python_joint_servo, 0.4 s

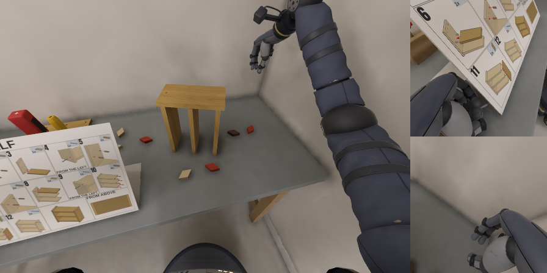R joints 83 20 -35 64 46 -95 9, 703 -198 301, 0 0 -100, 97 24 0, 21, tips 15 29 124, 23 64 126, 6 65 125, -10 40 66, -22 39 60. L joints 92 106 -123 59 148 -81 -83, 213 644 0, -19 -36 -91, -88 47 0, 0, tips 17 -39 105, 19 -54 107, 7 -44 64, -10 -42 57, -22 -41 52. Torso joints 639. Base. Head 0 47. Camera 130 1 530, 68 0 -73, 0 -100 0
right.servo_j([1.453, 0.356, -0.607, 1.116, 0.807, -1.661, 0.154])
right.gripper.move(0.021)
right.move_thumb(0.015, 0.029, 0.124)
right.move_index(0.023, 0.064, 0.126)
right.move_middle(0.006, 0.065, 0.125)
right.move_ring(-0.010, 0.040, 0.066)
right.move_little(-0.022, 0.039, 0.060)
left.servo_j([1.609, 1.842, -2.148, 1.034, 2.589, -1.414, -1.452])
left.gripper.move(0.000)
left.move_thumb(0.017, -0.039, 0.105)
left.move_index(0.019, -0.054, 0.107)
left.move_middle(0.007, -0.044, 0.064)
left.move_ring(-0.010, -0.042, 0.057)
left.move_little(-0.022, -0.041, 0.052)
torso.move(0.639)
base.move(0.000, 0.000, 0.000)
head.move(0.000, 0.821)

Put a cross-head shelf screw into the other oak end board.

right.servo_j([1.452, 0.356, -0.607, 1.118, 0.807, -1.662, 0.155])
right.move_index(0.024, 0.064, 0.126)
right.move_middle(0.006, 0.064, 0.125)
right.move_little(-0.021, 0.039, 0.060)
left.servo_j([1.607, 1.825, -2.120, 1.006, 2.581, -1.440, -1.436])
left.move_thumb(0.017, -0.040, 0.105)
left.move_index(0.019, -0.053, 0.106)
left.move_middle(0.007, -0.044, 0.068)
left.move_ring(-0.010, -0.041, 0.059)
left.move_little(-0.021, -0.040, 0.054)
